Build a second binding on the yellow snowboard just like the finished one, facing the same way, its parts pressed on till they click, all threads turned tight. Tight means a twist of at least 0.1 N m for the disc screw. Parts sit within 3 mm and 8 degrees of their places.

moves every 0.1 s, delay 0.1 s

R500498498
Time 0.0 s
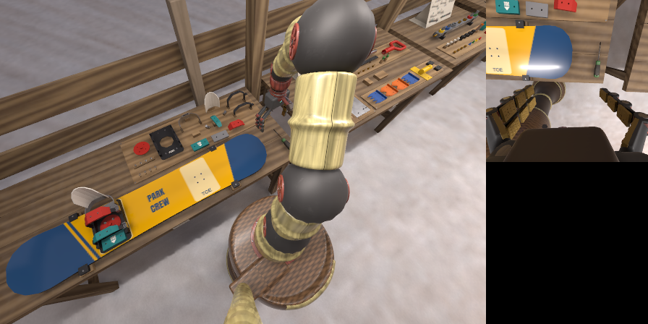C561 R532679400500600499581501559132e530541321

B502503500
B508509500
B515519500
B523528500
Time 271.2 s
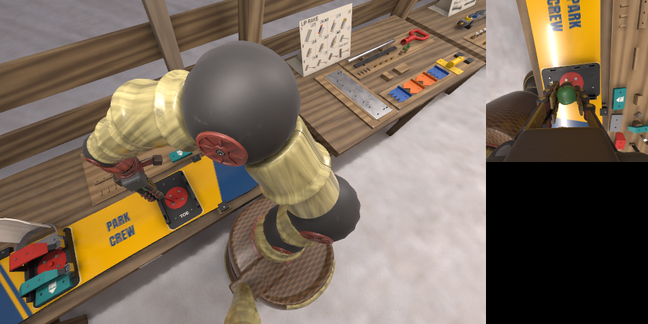C561 R419666311501600499463501593032e500535285

R504501509501554501500
R506501509501554500500
R507501508501554500500
R508501507501554500500
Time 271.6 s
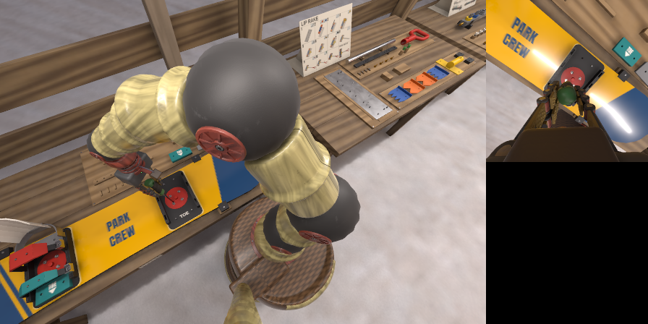C561 R420666315500600499540501591032e500535286

R509501505501554500500
R510501503501555500500
R511501501501555500500
R511501500501554501500
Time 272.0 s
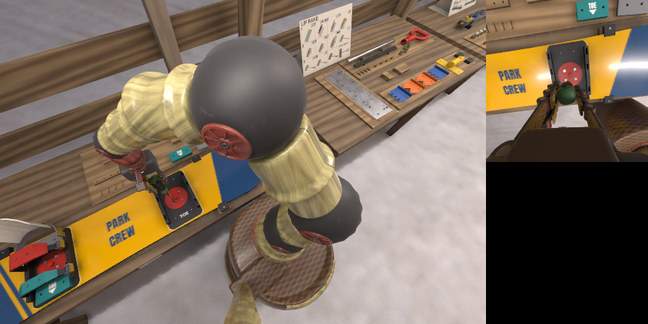C561 R423666317501600500594499535032e501535286

R511501498500554501500
R510501497500555501500
R508501495500555500500
R507501494500554500500
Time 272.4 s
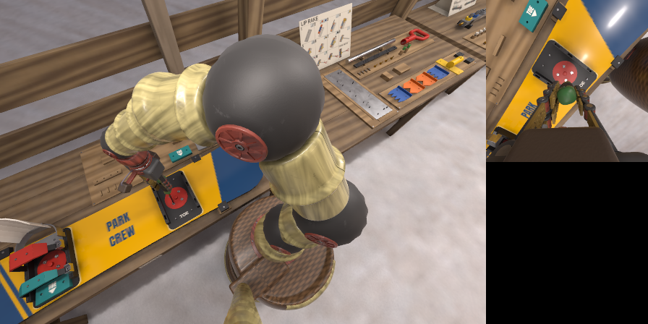C561 R427666316501600499590499457032e504534285

R506501492501554501500
R505501492501551501500
R503501495500532501500
R501501499500512501500
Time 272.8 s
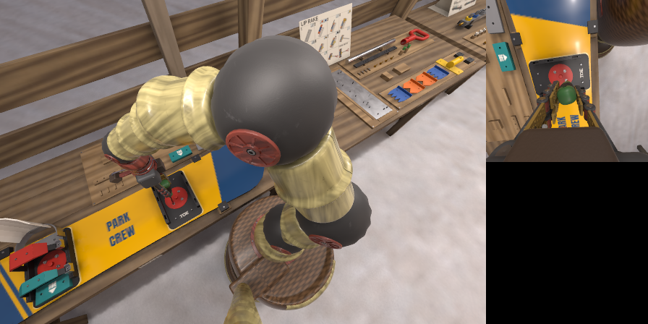C561 R429666314501600500539499408032e506533284

R501501500
R501501500501501501500
hold
hold
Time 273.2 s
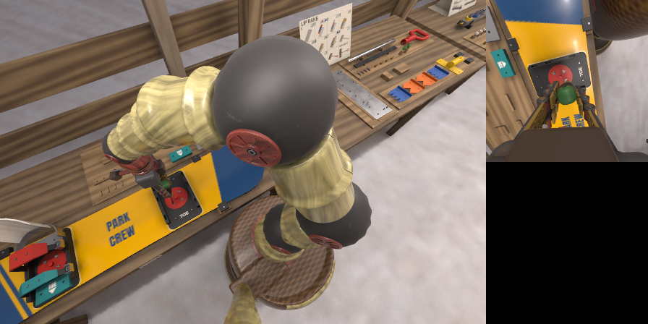C561 R429666313501600499534499406032e506533284

R501497500
R502494500501497501500
R501494503500479501500
R500496506500458500500
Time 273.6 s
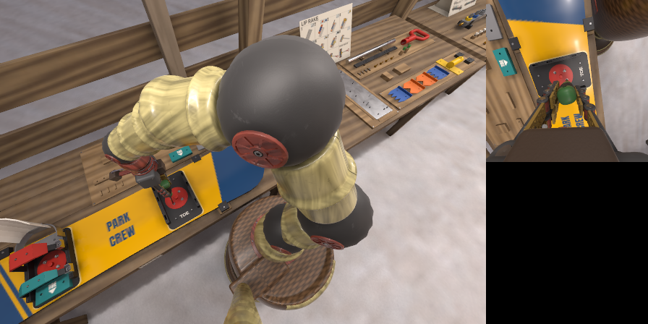C561 R430665313500600500540500408032e508533283

R497498508500449500500
R495498508501447500500
R494498507501447500500
R493498504501447500500
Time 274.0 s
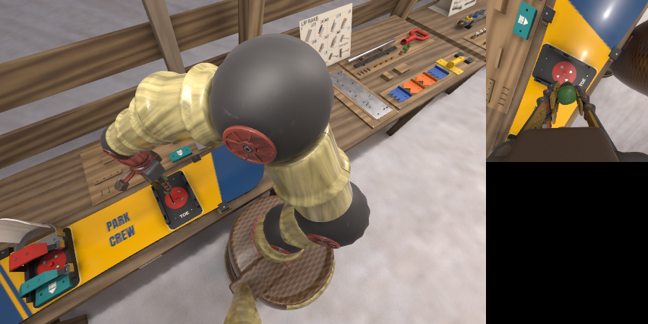C561 R427665317500600500592500460032e506533284

R492498502500447500500
R492498501500446500500
R492498499500446500500
R492498497500447500500
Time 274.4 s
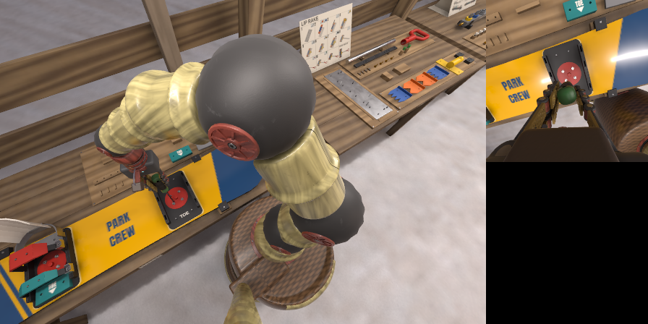C561 R423665318500600500592500538032e503534286

R493498495500447500500
R495498493500447500500
R496498492500447501500
R497498491500447501500
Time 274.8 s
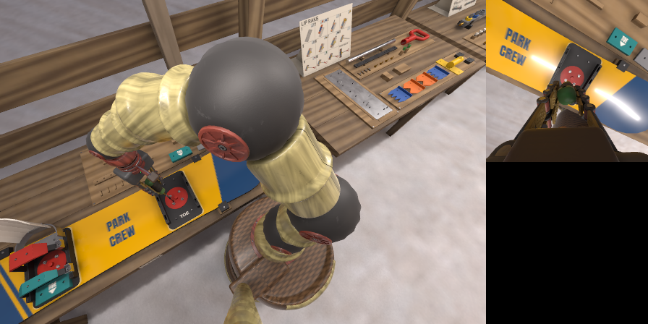C561 R420665316501600500547500588032e501535286

R499498490500447500500
R501498490501447500500
R503498490500446500500
R505498491500446500500
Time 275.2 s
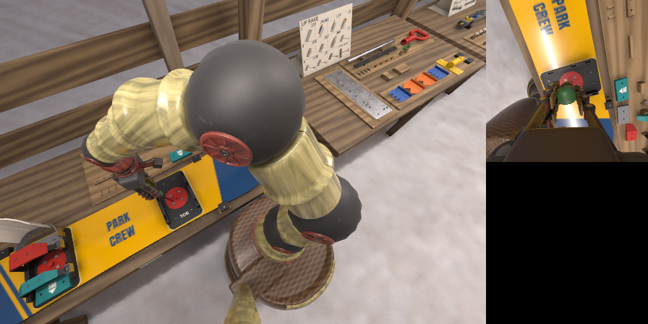C561 R419665312500600500470500595032e501535284

R507498492500447500500
R508498492500447500500
R509498494500447500500
R510498496500447500500
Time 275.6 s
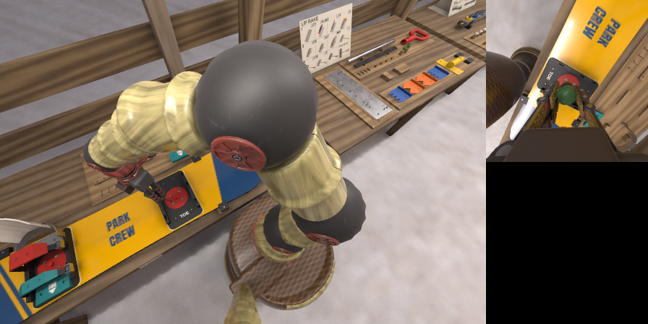C561 R422665308500600500406500535032e503534283

R511498498500447500500
R510499499500450500500
R507502500500469500500
R503505500500492500500
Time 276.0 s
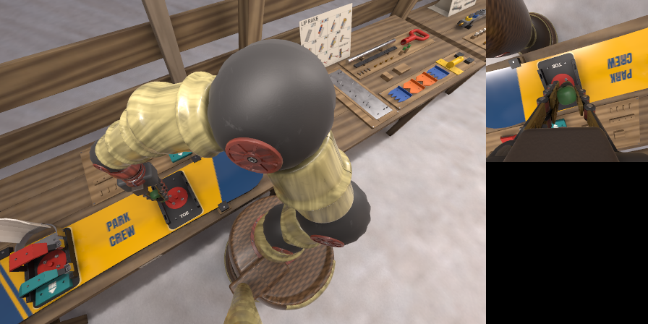C561 R425665307500600500407500463032e506533282

R497504500500520500500
R493502500500542500500
R492502501500552500500
R492502503501554501500
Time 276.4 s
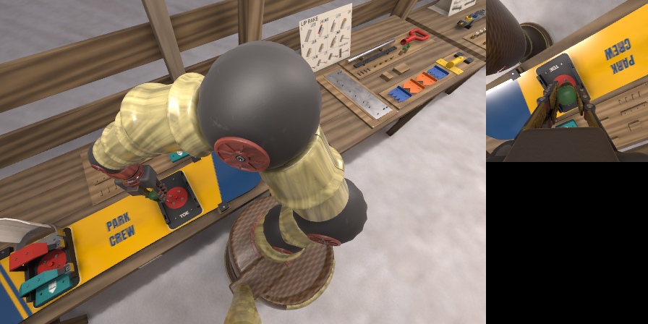C561 R423666307501600499401501490032e503534283

R494502506501554501500
R495502508501554502500
R496502509501554501500
R498502509501554501500
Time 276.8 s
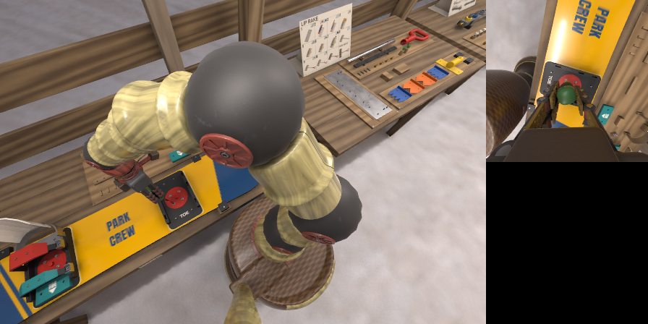C561 R420666309501600499423501564032e500535285

R500502509501555501500
R502502510501555500500
R505502510501554500500
R507502510501554500500
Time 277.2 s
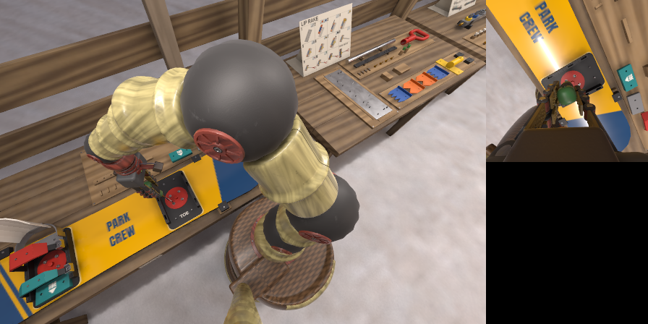C561 R419666314500600499502501600032e499535286

R509502508501554499500
R510502507501554499500
R511502505501554498500
R512502503500554498500
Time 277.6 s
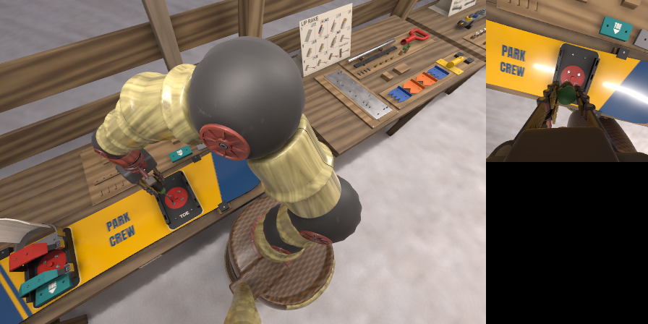C561 R421666317499600499573501569032e501535286

R513502501500554498500
R514502499500555498500
R514502497499555498500
R513502495499554499500
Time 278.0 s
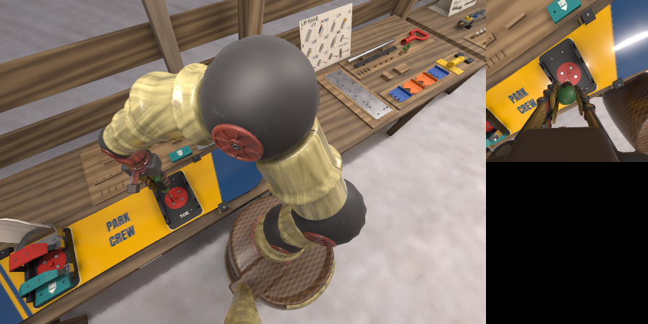C561 R425666318499600501600501495032e504534285

R511502493498554499500
R509502491498554499500
R508502490498554499500
R506500491499550499500
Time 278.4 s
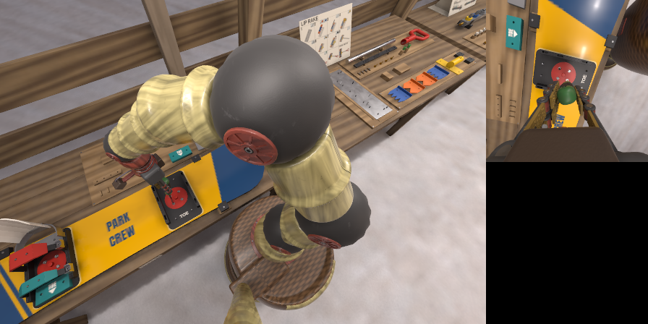C561 R428666315499600500567501425032e506533284

R504500494499532499500
R503499497
hold
hold
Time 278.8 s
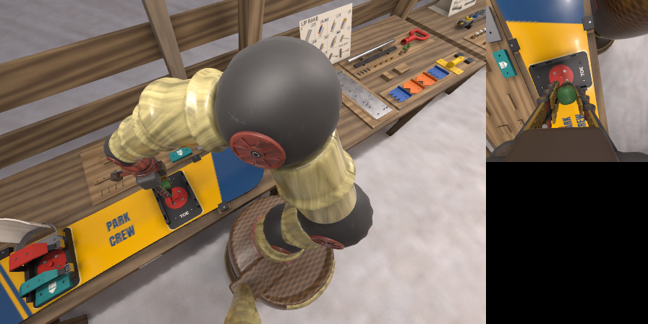C561 R429667313500600501534501406032e507533283

R502496500
R501493501499496499500
R500493504499478499500
R497496508500458500500
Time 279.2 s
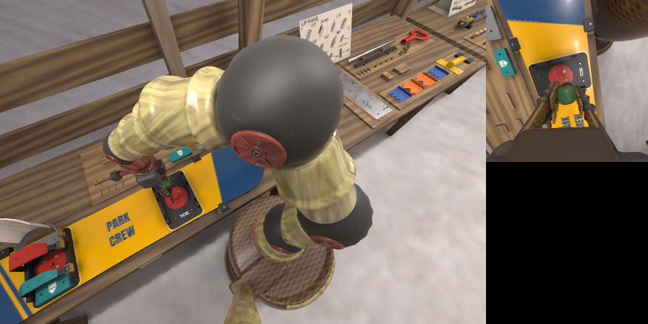C561 R430666313501600500536500407032e508533283

R495498508500449501500
R494498507500447501500
R494498505501447500500
R493498504501447500500
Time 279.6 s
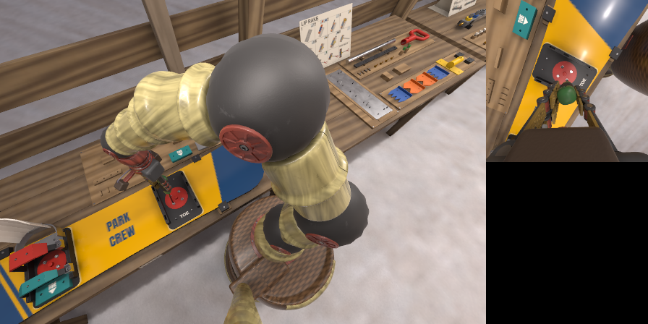C561 R427665317500600499592499460032e506534285

R492498501500446500500
R492498500500446500500
R492498498500447501500
R493498496500447501500
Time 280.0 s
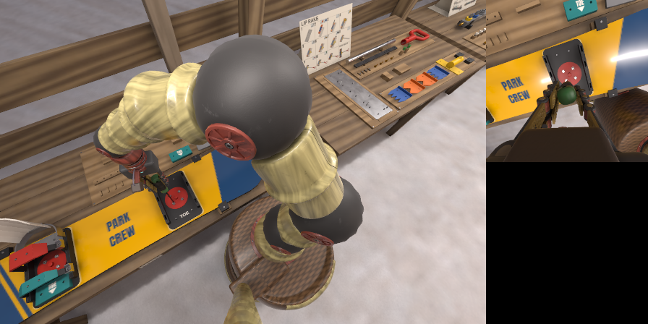C561 R423665317501600500596499529032e502534286

R494498494501447500500
R495498493501447500500
R496498492500447500500
R498498491500447500500
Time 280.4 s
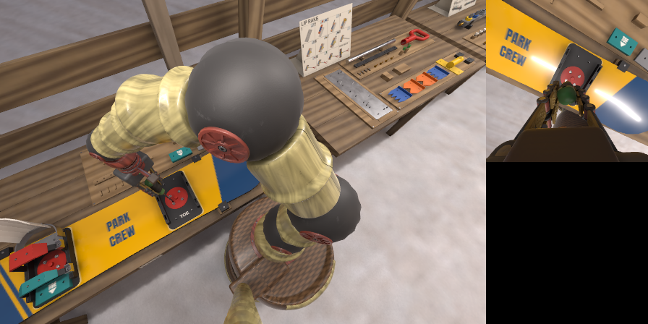C561 R420665315500600501538499593032e501535286

R500498490500447500500
R502498490500446500500
R504498491500446500500
R506498491500447500500
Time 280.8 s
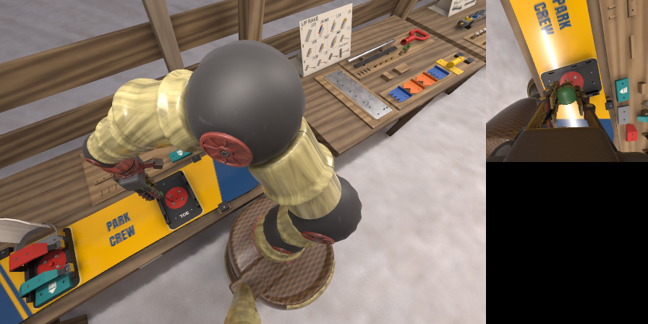C561 R419665311500600500460500592032e501535284

R507498492500447500500
R508498493500447500500
R509498495500447500500
R511498497500447500500
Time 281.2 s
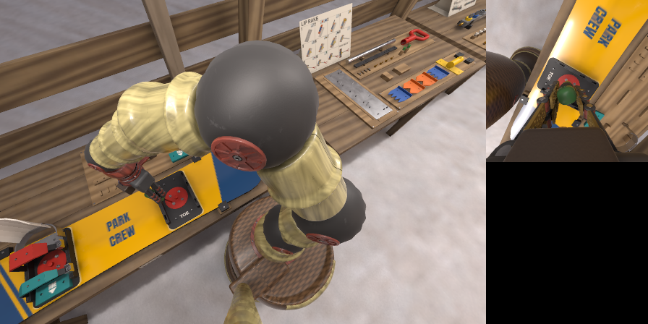C561 R422665308500600500407500536032e503534283

R511498499500447500500
R510499500500450500500
R507502500500468500500
R503505500501492500500
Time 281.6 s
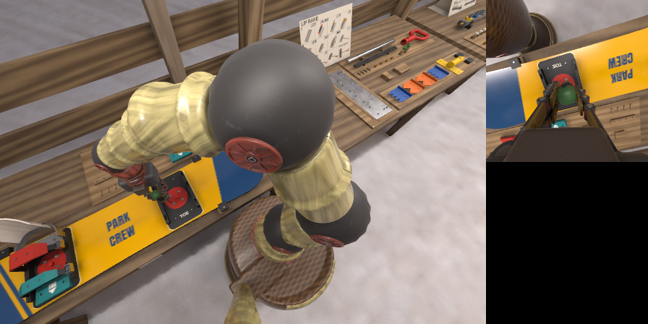C561 R426665307500600499407500463032e506533282

R497504499501521500500
R494503500500542500500
R492503501500552500500
R492503503500554501500
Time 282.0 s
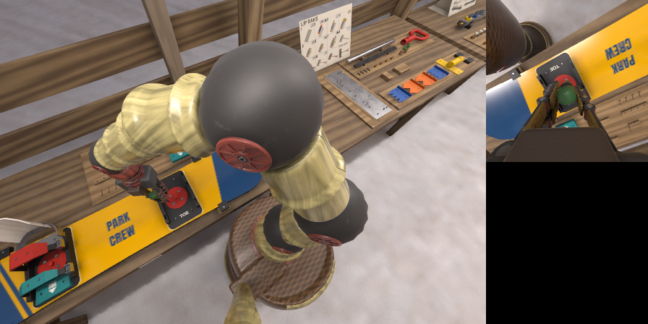C561 R423666308501600500400501499032e504534283

R493503505500554501500
R495503506500554502500
R496503507501555502500
R497503508501555501500
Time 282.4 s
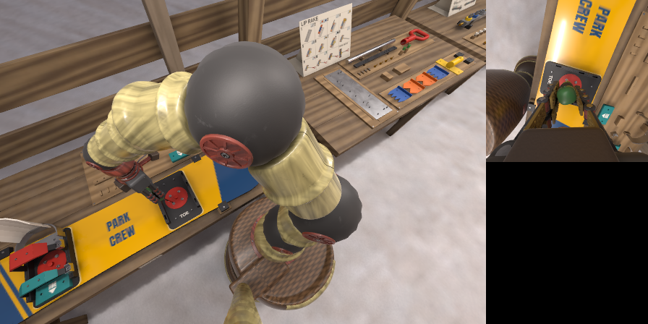C561 R420666309501600499430501571032e500535284

R499503509501554501500
R501503510501554501500
R503503510501555502500
R504503509501555501500
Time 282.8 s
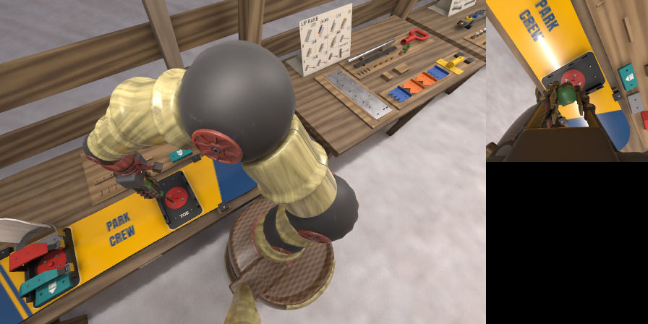C561 R419666313501600499492501600032e499535286

R506503508502554501500
R508503507502554501500
R510503506501554501500
R511503505501555500500
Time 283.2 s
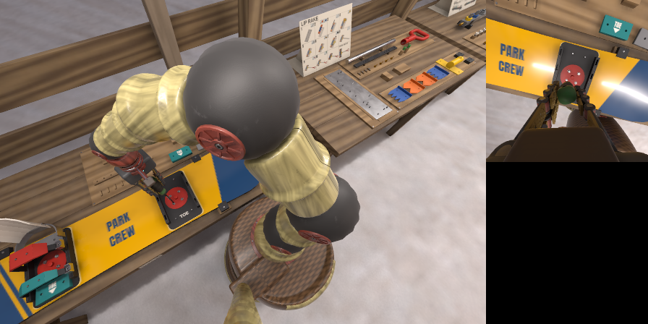C561 R420666316501600500565500576032e500535286

R511503503501555500500
R511503500501554500500
R511503498501554500500
R511503497500555501500
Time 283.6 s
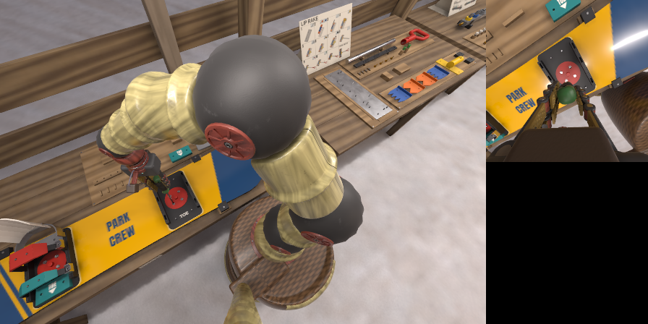C561 R424666318501600500600499506032e502535286

R510503495500555501500
R509503493500555501500
R507503492500555501500
R506501491500551500500
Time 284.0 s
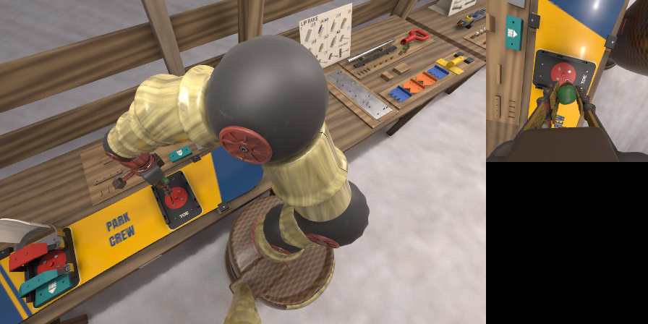C561 R428667315500600500567500426032e505534285

R503501494499532500500
R502501497499512500500
hold
hold
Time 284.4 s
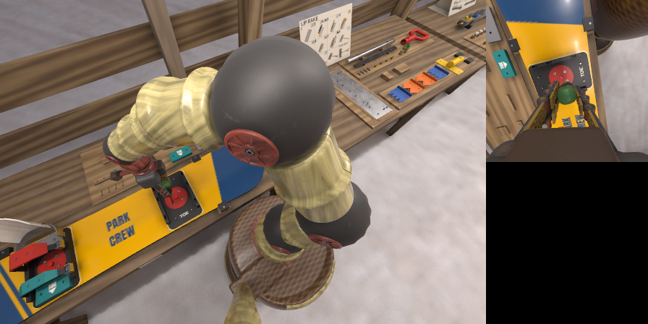C561 R429667314501600500534500406032e506533284

R502497500
R502494501500497501500
R500494504500478501500
R498496507500458500500
